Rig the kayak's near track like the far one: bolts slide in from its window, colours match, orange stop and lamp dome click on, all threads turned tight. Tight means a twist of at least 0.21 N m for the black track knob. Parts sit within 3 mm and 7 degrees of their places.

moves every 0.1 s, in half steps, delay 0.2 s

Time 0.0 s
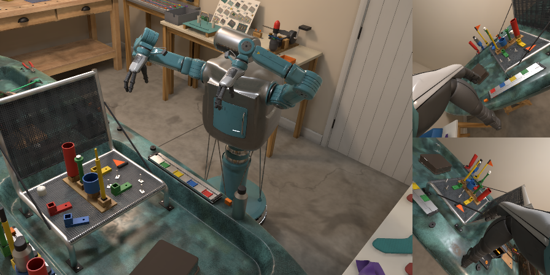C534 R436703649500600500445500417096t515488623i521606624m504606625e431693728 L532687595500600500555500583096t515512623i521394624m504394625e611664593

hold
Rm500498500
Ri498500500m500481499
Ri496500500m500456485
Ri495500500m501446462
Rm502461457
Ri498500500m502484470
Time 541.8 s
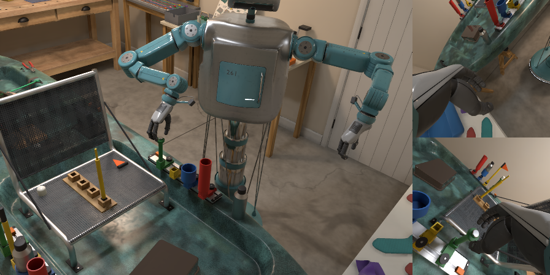C534 R468722582500600501434500425047t515516624i523577625m507578625e429677649 L649707545525595519575469559040t515481624i524426625m506426626e685648613

R570460446500468500500
R581472437500468500500
R587482433500470500500
R589490433498472500500
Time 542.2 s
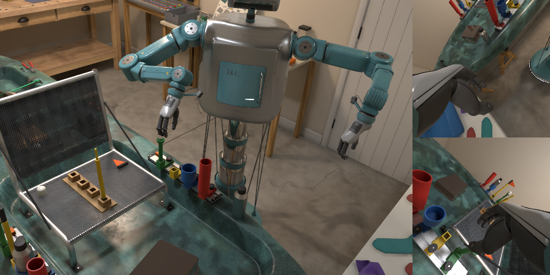C534 R479714574500600501449501414048t515515624i523578625m507578625e432677640 L649707545525595519575469559040t515481624i524426625m506426626e685648613

R589494433498474500500e558508423
R589498433498476500500e558502427
R589500433498476498500
R589504433500476498500
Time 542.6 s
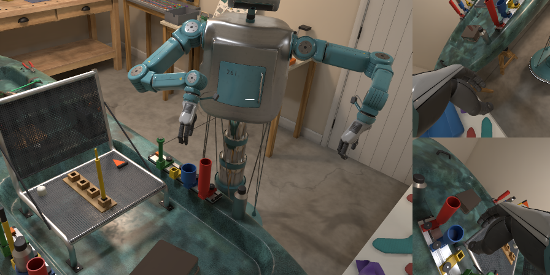C534 R498712559499600501468500405048t515515624i524578625m507578625e445681622 L649707545525595519575469559040t515481624i524426625m506426626e685648613

R587506431498476498500
R587510433498476500500
R587514433498474500500
R589516433498474498500e571486458
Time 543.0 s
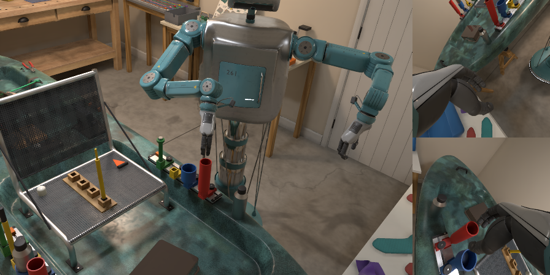C534 R520713542499600500487500401048t515515624i524578625m507578625e463681606 L649707545525595519575469559040t515481624i524426625m506426626e685648613

R587524433498474498500
R583530433498472498500
R577540440498470498500
R566550448498468498500
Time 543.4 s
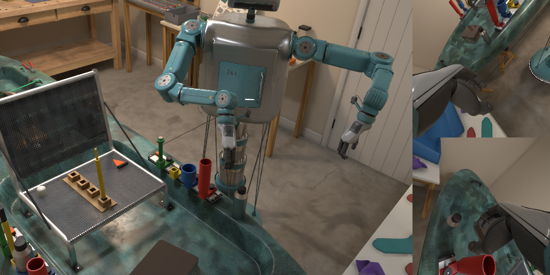C534 R539718528499600500508500400048t515515624i524578625m507578625e480678597 L649707545525595519575469559040t515481624i524426625m506426626e685648613

R545552464498472498500
R522546480498480498500e524500498
R507532491498490498500e506498500
R500514498
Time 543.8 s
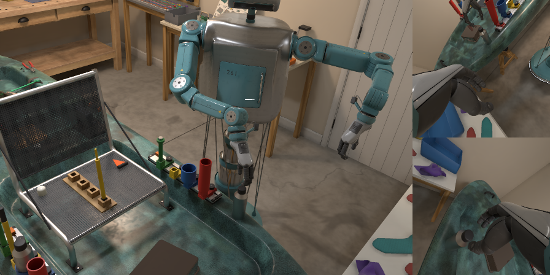C534 R549727520499600499526499403048t515515624i524578625m507578625e490678595 L649707545525595519575469559040t515481624i524426625m506426626e685648613

hold
hold
hold
hold
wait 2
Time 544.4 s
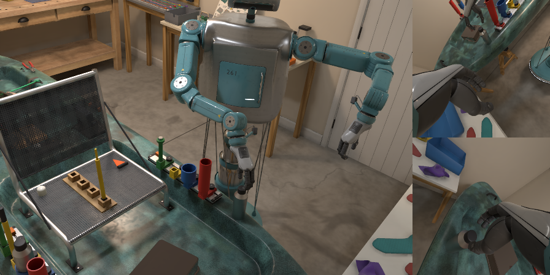C534 R549729519500600498528498404048t515515624i524578625m507578625e491677595 L649707545524595519575469559040t515481624i524426625m506426626e685648613

R500512500502498500500
R500524498e504498498
R500530498e504494496
R500530498e504494498
R500528500e506496498
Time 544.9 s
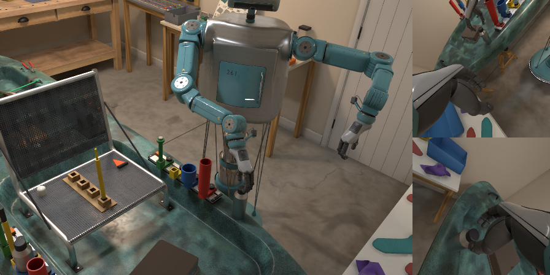C534 R549734519500600499529499404048t515515624i524578625m507578625e491677595 L649707545524595519575469559040t515481624i524426625m506426626e685648613

R500524500e504498500
hold
R500504500
hold
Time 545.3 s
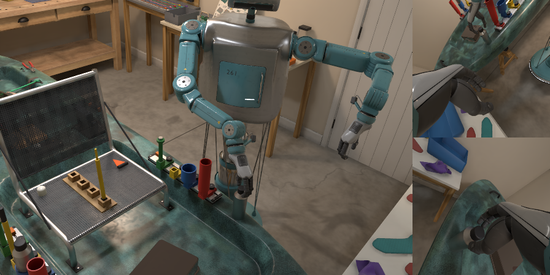C534 R549738519500600499529499404048t515515624i524578625m507578625e492677595 L649707545524595519575469559040t515481624i524426625m506426626e685648613

Rt500505500i500495500m500495500
hold
Rt500505500i500495500m500495500
Rt500504500i500496500m500495500
Rt500504500i500496500m500495500
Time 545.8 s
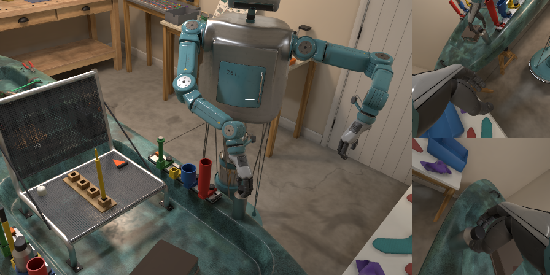C534 R549738519500600499529499404038t515520624i523573625m507573625e492677595 L649707545524595519575469559040t515481624i524426625m506426626e685648613

Rt500504500i500496500m500495500
Rt500504500i500496500m500495500
Rt500504500i500496500m500495500
Rt499500500i500496500m500499500
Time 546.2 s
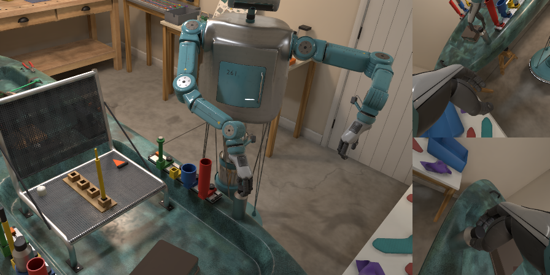C534 R549738519500600499529499404029t516524624i523568625m507568626e492677595 L649707545524595519575469559040t515481624i524426625m506426626e685648613

Ri500495500
Rt500505499i500499500m500497499
Rt501514497i500497499m499493498
Rt502516496i499496498m499493497
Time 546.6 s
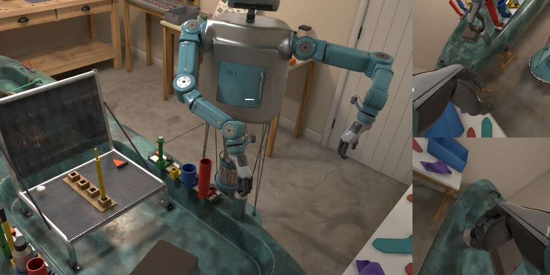C534 R549738519500600499529499404027t515523625i524565626m507567626e492677595 L649707545524595519575469559040t515481624i524426625m506426626e685648613

Rt501514497
R500494500t501514497i499494498m500492497
R500482500e492486495
R500472500e487480491
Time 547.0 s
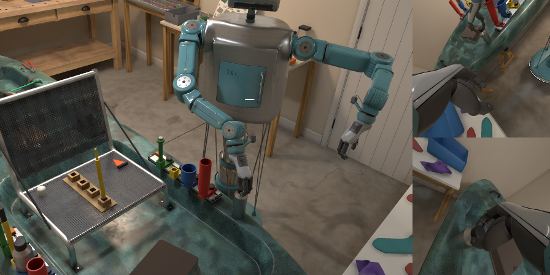C534 R549738519500600499529499404025t516526624i523566625m506566625e492677595 L649707545524595519575469559040t515481624i524426625m506426626e685648613

R498468500t501515496
R500476500t501516496i499493498m500491497
R500486500t501518495i499492498m500490497
Ri499491498
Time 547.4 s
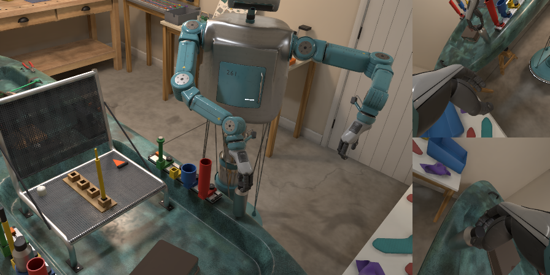C534 R549732519500600499529499404024t516526624i524565625m506566625e490673593 L649707545524595519575469559040t515481624i524426625m506426626e685648613

hold
Rt501519495m499490496
R500492500
R500476504500498500500
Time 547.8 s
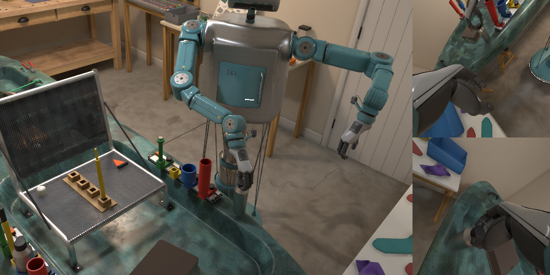C534 R549732519500600499529499404024t516526624i524565625m507566626e490673593 L649707545524595519575469559040t515481624i524426625m506426626e685648613

R497458518500492500500
R491444537502488500500
R483438558502488500500
R474442576500486500500
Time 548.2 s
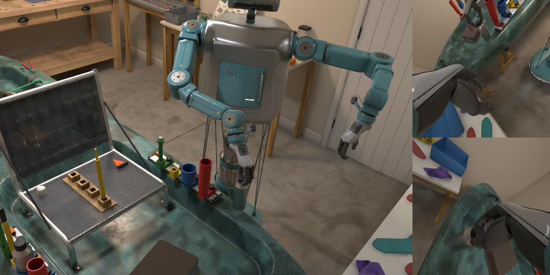C534 R548724523500600499534499406024t516526624i524565625m506565626e483671593 L649707545524595519575469559040t515481624i524426625m506426626e685648613

R465448585500484500500e413480521
R457454588502484500500
R449462584502484500500
R438466579502484500500
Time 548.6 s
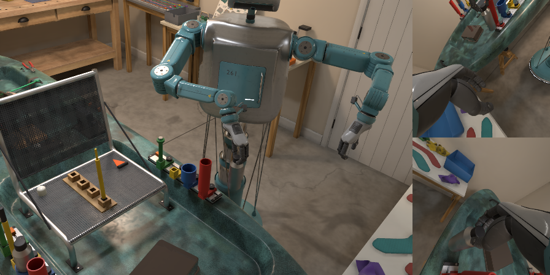C534 R542714538500600499543499410024t516526624i524565625m506565626e470668596 L649707545524595519575469559040t515481624i524426625m506426626e685648613

R427468568502482502500
R416470557502480502500
R407474540502480500500
R399480520502480500500e425466568
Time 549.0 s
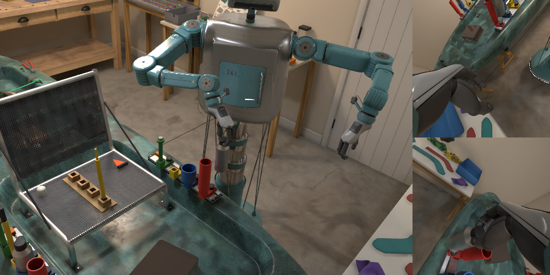C534 R529707554500600499554499416024t516526624i524565625m506565626e452665605 L649707545524595519575469559040t515481624i524426625m506426626e685648613

R402488498500480502500
R408496481500480502500
R430508476502480500500
R456518479502484500500
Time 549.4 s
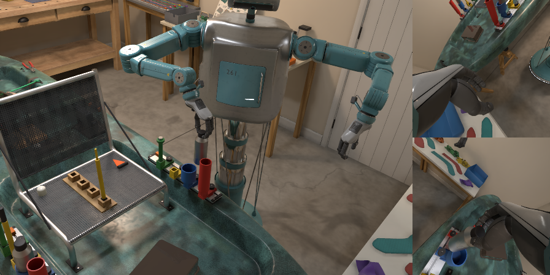C534 R505703556499600499567500426024t516526624i524565625m506565626e434658621 L649707545524595519575469559040t515481624i524426625m506426626e685648613

R479518488500490502500
R492508497
hold
hold
